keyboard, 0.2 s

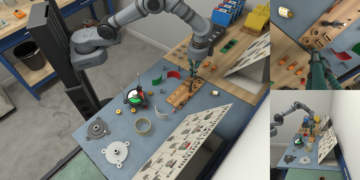R 242 774 700, 0 100 0, -71 0 -70, 8. Base. Camera 1667, -9 78 61, 99 12 0

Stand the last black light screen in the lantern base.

> a2 r20 s1 q1 x8
